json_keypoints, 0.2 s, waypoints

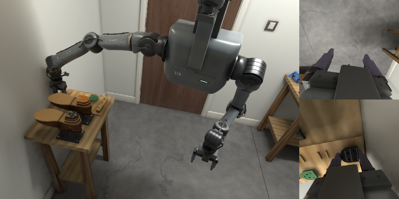R 158 -824 48, 0 0 -100, 14 -99 0, 55. L 260 188 78, 0 0 -100, 0 -100 0, 94. Base. Camera 956 88 1014, -72 -24 -65, -39 92 9
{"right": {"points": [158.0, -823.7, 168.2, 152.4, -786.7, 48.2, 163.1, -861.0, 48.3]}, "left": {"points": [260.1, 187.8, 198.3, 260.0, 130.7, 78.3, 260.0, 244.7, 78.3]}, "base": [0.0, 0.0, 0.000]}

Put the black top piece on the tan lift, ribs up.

{"right": {"points": [158.1, -814.9, 194.2, 152.9, -782.6, 74.2, 162.9, -847.1, 74.2]}, "left": {"points": [260.0, 187.7, 198.3, 260.1, 130.7, 78.3, 260.0, 244.7, 78.3]}, "base": [-0.1, 0.0, 0.000]}
